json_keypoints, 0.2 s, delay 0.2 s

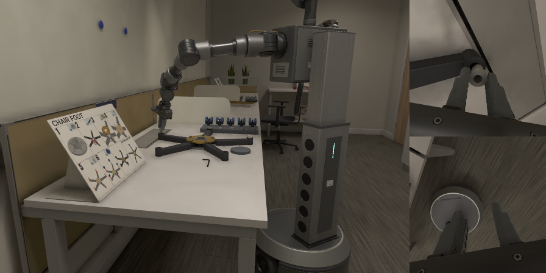R 451 -279 334, 1 0 -100, 10 -100 0, 38. L 481 673 79, 29 8 -95, 93 23 30, 23. Base. Camera -1134 1202 429, 87 -44 -24, -45 -89 0
{"right": {"points": [450.6, -278.9, 453.6, 448.5, -250.1, 333.5, 454.2, -308.1, 333.6]}, "left": {"points": [446.6, 662.8, 193.5, 500.8, 677.6, 85.3, 461.1, 667.9, 72.6]}, "base": [0.0, 0.0, 0.000]}

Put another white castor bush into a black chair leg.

{"right": {"points": [450.4, -279.1, 453.6, 448.3, -250.3, 333.6, 454.0, -308.3, 333.7]}, "left": {"points": [445.2, 661.9, 188.1, 487.6, 674.1, 76.1, 469.0, 669.6, 70.3]}}
